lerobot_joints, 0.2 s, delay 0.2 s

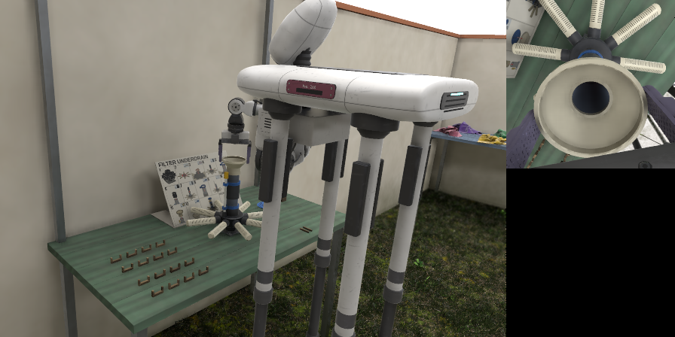R joints 89 101 -76 125 108 -95 -95, 584 -155 323, 0 0 -100, -73 -68 0, 103. Torso joints 665. Base. Camera -528 948 744, 65 -71 -28, -73 -68 6
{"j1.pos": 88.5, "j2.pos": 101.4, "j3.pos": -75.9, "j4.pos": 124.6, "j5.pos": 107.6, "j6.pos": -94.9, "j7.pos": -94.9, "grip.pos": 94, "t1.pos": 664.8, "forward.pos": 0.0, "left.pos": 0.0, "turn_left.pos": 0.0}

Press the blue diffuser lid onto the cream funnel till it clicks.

{"j1.pos": 88.6, "j2.pos": 102.7, "j3.pos": -74.9, "j4.pos": 124.1, "j5.pos": 109.1, "j6.pos": -95.1, "j7.pos": -95.2, "grip.pos": 100, "t1.pos": 665.0, "forward.pos": 0.0, "left.pos": -0.1, "turn_left.pos": 0.0}
